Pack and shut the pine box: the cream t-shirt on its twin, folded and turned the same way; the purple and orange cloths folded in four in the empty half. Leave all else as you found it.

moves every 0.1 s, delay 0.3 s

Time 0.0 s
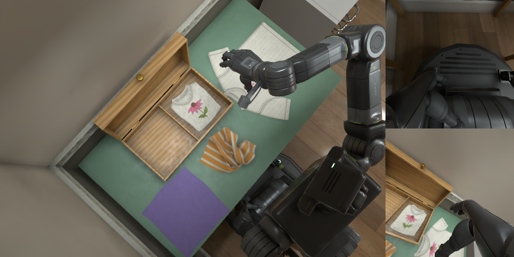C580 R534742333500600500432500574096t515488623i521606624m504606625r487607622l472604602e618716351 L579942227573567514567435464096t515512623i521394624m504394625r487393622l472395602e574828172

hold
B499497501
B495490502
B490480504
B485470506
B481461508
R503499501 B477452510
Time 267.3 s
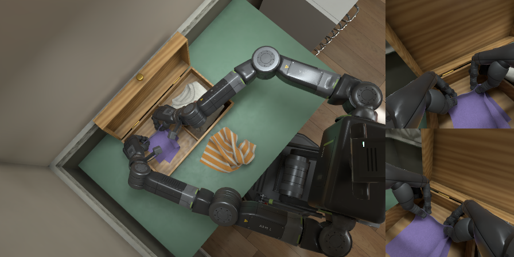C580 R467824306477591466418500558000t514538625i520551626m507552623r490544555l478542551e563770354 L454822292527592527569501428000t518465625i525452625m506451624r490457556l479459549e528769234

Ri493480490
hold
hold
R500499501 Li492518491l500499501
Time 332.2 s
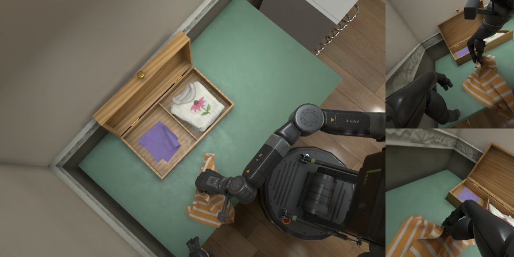C580 R514808247492598480411502545000t514539625i524549625m506550625r490542556l478541551e593759307 L511802196501596527575518436056t515489624i524418625m506417625r490460566l479461559e591763122

R527480507
R528484508501500498500e504488515
R529492508501500498500
R530500508501501498500
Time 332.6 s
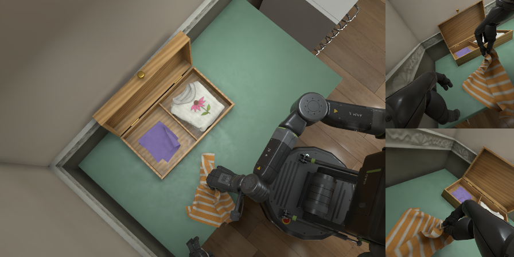C580 R524800250494598483411503545000t514539625i524549625m506550625r490542556l478541551e594755314 L511802196501596527575518436056t515489624i524418625m506417625r490460566l479461559e591763122

R532508507
R532511507500501498500
R532511507500501498500
R531511507500501498500
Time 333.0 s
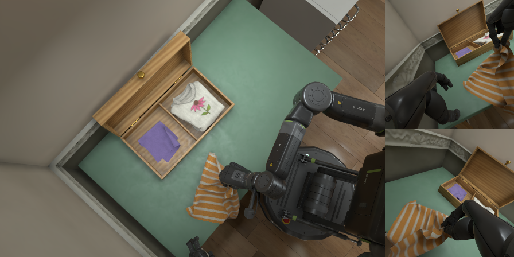C580 R536798253496599484411504546000t514539625i524549625m506550625r490542556l478541551e597754321 L511802196501596527575518436056t515489624i524418625m506417625r490460566l479461559e591763122

R531511507500501498500e505504512
R529512507
R528513507
R524517506499500499500
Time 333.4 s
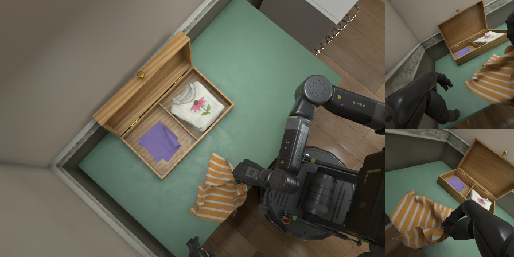C580 R548803256498599484412506547000t514539625i524549625m506550625r490542556l478541551e599757327 L511802196501596527575518436056t515489624i524418625m506417625r490460566l479461559e591763122

R522520505
R520521505499499499500
R519521505499498500500
R518519505
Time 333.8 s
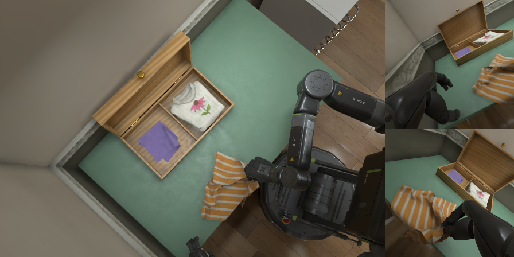C580 R558809258499599484412507547000t514539625i524549625m506550625r490542556l478541551e601761332 L511802196501596527575518436056t515489624i524418625m506417625r490460566l479461559e591763122

R518519504498499500500e506510508
R517517504
R515516504499499500500
R509510503
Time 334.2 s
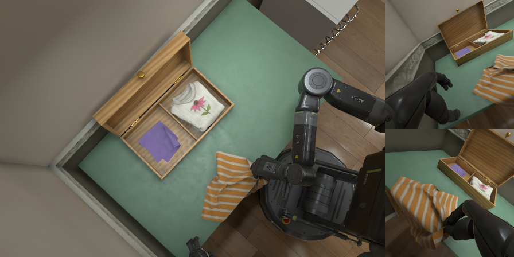C580 R565818260499598482411508546000t514539625i524549625m506550625r490542556l478541551e604766336 L511802196501596527575518436056t515489624i524418625m506417625r490460566l479461559e591763122

hold
hold
hold
hold
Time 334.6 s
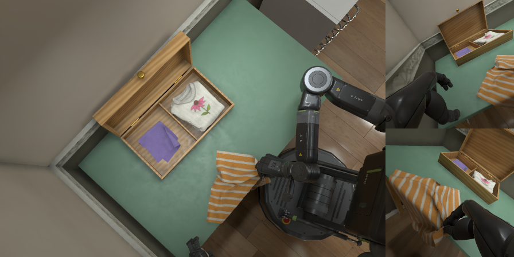C580 R570823261499598481411508545000t514539625i524549625m506550625r490542556l478541551e605769337 L511802196501596527575518436056t515489624i524418625m506417625r490460566l479461559e591763122

hold
hold
hold
L506504510498497500500t500493500i500506500m500505500
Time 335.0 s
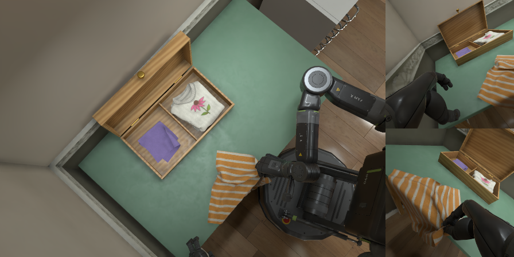C580 R570823261500598481411508545000t514539625i524549625m506550625r490542556l478541551e605769337 L511802196501596527575518436056t515489624i524418625m506417625r490460566l479461559e591763122

L511510519495494500500t500488500i500511500m500511500
L515514528493492499500t500488500i500512500m500512500
L516515530493492499500t500496500i500502500m500502500
L517517532493491499500t501485497i499507498m500506498r500500498l500500498e486506511
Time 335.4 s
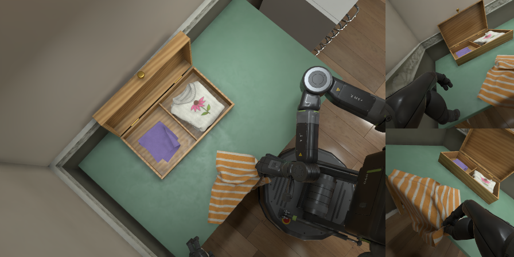C580 R570823261500598481411508545000t514539625i524549625m506550625r490542556l478541551e605769337 L512803198500597525576516438050t515485624i524421626m506420625r490460566l479461559e591763122

L518517532493490500500t500498500i500502500m500502500r500499500l500500501
L518517533493489500500t501494499i500505499m500505499r500500499l500500499
L518519532492489500500t500505501i500499501m500500501r500500501l500500501
L516520530493490500500
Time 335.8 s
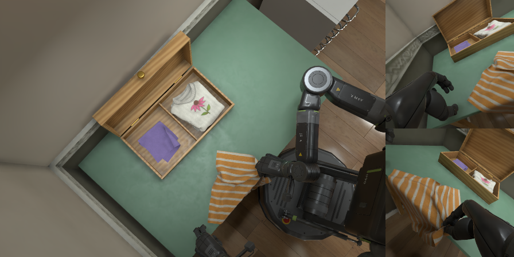C580 R570823261500598481411508545000t514540625i524549625m506550625r490542556l478541551e605769337 L518810210499599516584509446026t515471623i523431625m506430624r490460565l479461559e585766127

L514521526494491499500
L512523520495492499500
R501498500 L510523514495493499500
L506519508
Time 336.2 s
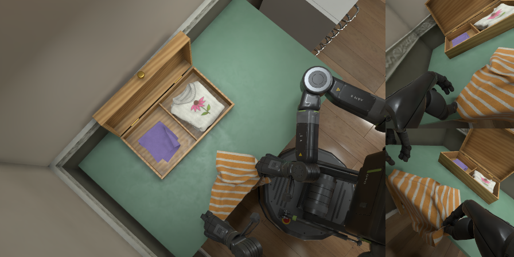C580 R570823261500598481411508545000t514540625i524549625m506550625r490542556l478541551e605769337 L524819222498600506591504458029t515474624i523431626m506431625r490460566l479461559e576773136

L503513503
L502508501
L501505500e499499500
hold
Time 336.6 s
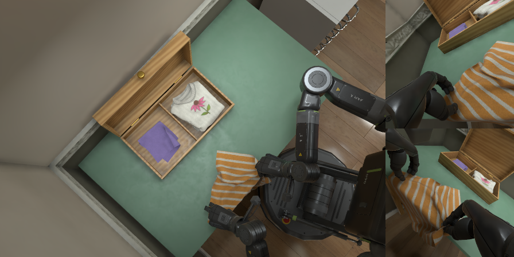C580 R570823261500598481411508545000t514540625i524549625m506550625r490542556l478541551e605769337 L527827226499600500594501465029t515475624i523431626m506431625r490460566l479461560e574778141

hold
Li501499500
hold
hold
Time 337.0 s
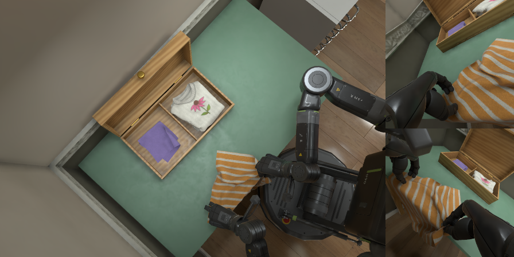C580 R570823261500598481411508545000t514540625i524549625m506550625r490542556l478541551e605769337 L527829226499600500594501465030t515476624i523431625m506431625r490460566l479461560e573777141

R509500502499500499500 Lt500500501
R518500504499499498500
R524501505499498498500 Li500499500
R525500506499498498500
R525501505499498498500e507500509
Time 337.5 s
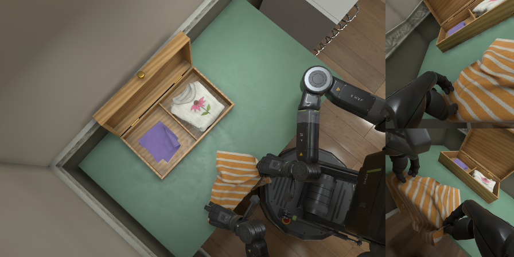C580 R573823262501598480411510544000t514540625i524549625m506550625r490542556l478541551e606769339 L527829226499600501594501465030t515475625i524431625m506431625r490460566l479461560e573777141

R522500505499499498500e506499508 Lt500501500
R514500503499499498500e504499505 Li500501500
hold
R502499501
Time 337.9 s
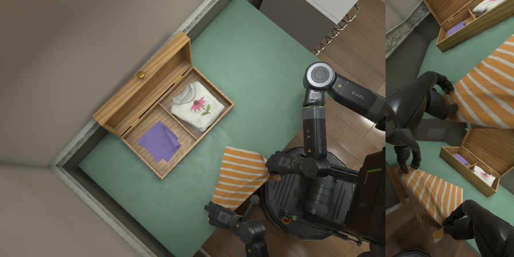C580 R582824264504598479410513542000t514540625i524549625m506550625r490542556l478541551e609770342 L527829227499600500594501465030t515475625i524430625m506431625r490460566l479461560e573777141

hold
hold
R501499500
hold
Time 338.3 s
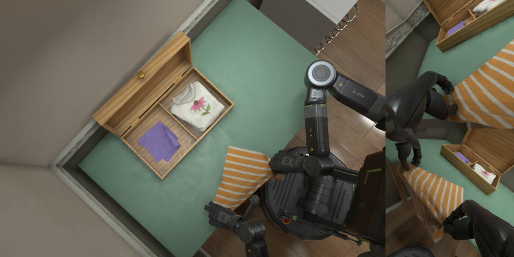C580 R584824264505597478410514541000t514540625i524549625m506550625r490542556l478541551e609770343 L527829227500600500594501465030t515476625i524431625m506431625r490460566l479461560e573777142

Rt506537481i494483492m498484490
Rt504523489i497493496m500494494r500499502l500499501
Rt502499498i500510500m500510499r500499503l501498505
Rt501485500i499518500m499517500r500499506l501498508 Lt499501499
